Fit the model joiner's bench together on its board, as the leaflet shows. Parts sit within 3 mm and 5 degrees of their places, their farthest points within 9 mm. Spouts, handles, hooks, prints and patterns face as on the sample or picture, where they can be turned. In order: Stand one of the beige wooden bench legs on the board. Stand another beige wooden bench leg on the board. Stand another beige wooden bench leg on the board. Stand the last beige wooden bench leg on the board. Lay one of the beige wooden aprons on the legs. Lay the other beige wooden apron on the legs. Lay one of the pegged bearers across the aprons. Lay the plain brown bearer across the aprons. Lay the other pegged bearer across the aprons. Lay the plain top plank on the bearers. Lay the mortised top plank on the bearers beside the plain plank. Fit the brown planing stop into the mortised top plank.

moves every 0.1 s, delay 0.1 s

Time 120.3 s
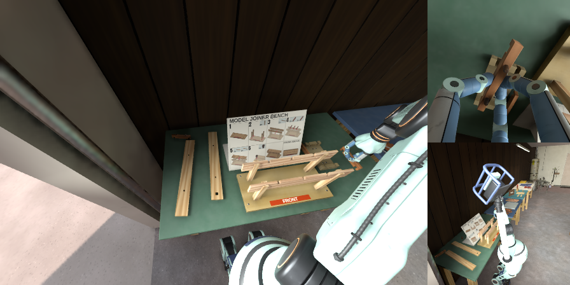C552 R663644340503600502400503497005t500484646i506505644m496506645e600540293 E490552

R471458484500498500500
R469460484
R466465484499499500500
R462469483499499500500
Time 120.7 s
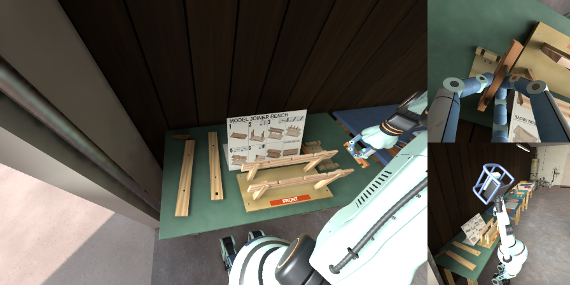C552 R649624333504600503400504495005t500484646i506505644m496506645e582521282 E490552

R458478482500498500500
R454486482
R452494485500499500500
R452499489500498500500
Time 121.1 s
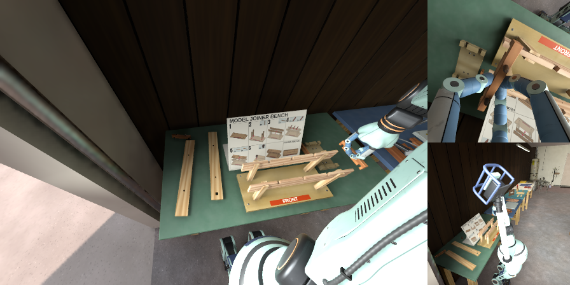C552 R630615325505600504400505493005t500484646i506505644m496506645e566512271 E490552

R457501494
R463503500
R474510503
R484516502500499501500
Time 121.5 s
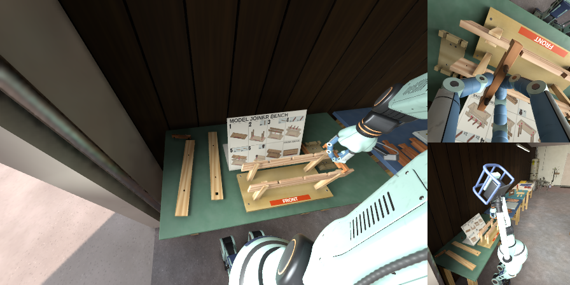C552 R614616324505600504401506492005t500484646i506505644m496506645e559510266 E490552

R494516501
R498514501
R500508500
hold
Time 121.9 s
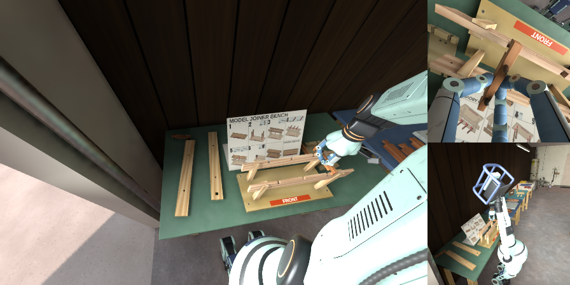C552 R609622324504600504401505491005t500484646i506505644m496506645e559510268 E490552

hold
hold
R501503500499500500500
R501506500498501500500
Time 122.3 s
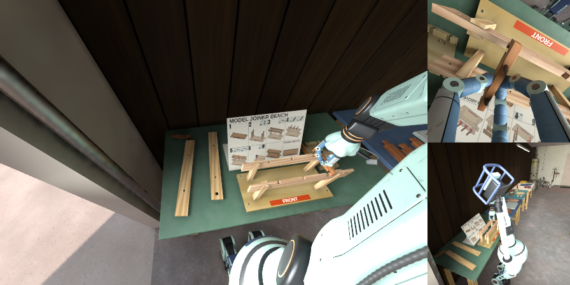C552 R609623324504600503401505491005t500484646i506505644m496506645e560510268 E490552

R500506500
R500506500499500500500
R500506500
R500506500
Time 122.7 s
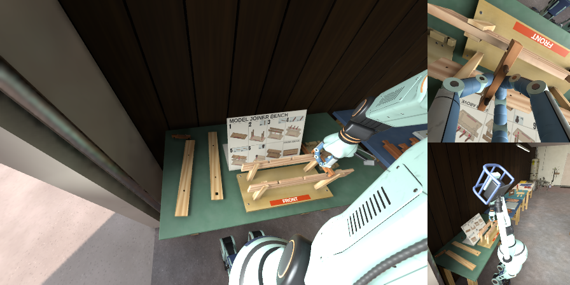C552 R609626324504600501400504491005t500484646i506505644m496506645e561511270 E490552

R500506500
R500506500
R500506500
R500506500
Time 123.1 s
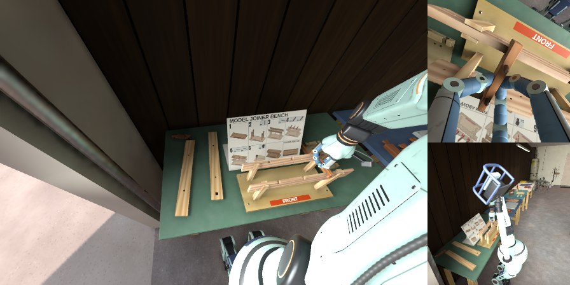C552 R609628324504600502401505491005t500484646i506505644m496506645e562512271 E490552

R500506499
R500505499
R501504500
R500503500
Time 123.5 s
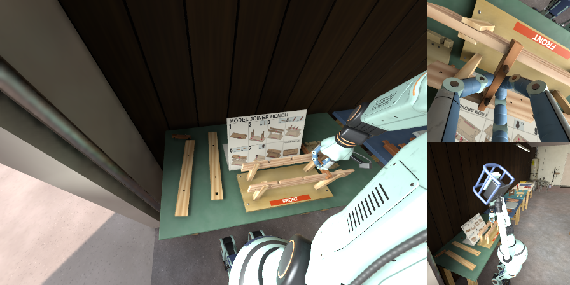C552 R609630324504600501400504491005t500484646i506505644m496506645e562512272 E490552

R500502500
hold
hold
R500504500
R500506500
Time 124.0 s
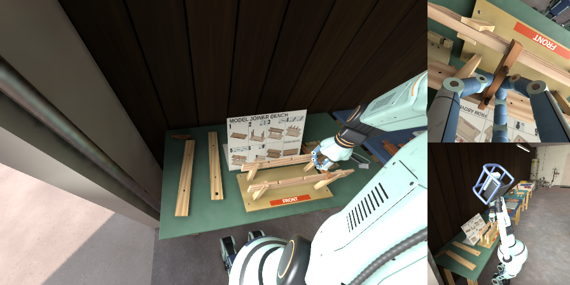C552 R610631324504600501401505491005t500484645i506505643m496506645e563512272 E490552

R500506500
Rm528480472
R500504500i474483477
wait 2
R500502500
R499500500t500520489i479487484m522484481
Rt500507497i492495496m508494495
Rt500499500i501500500m499500500
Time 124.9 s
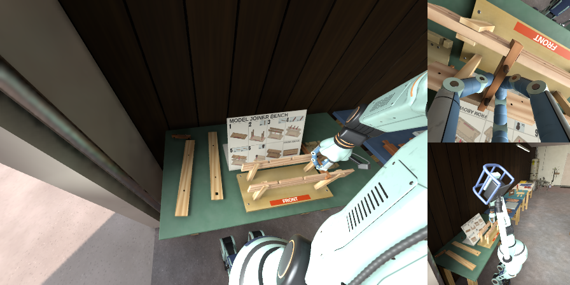C552 R609631324504600502401505491005t500484646i507505644m496506645e562512272 E490552

Rt500497500i502502500m497502500
Rt500496500i504503500m496502500
Rt500494500i507504501m489504500
R500500501t500494500i508503502m489504501
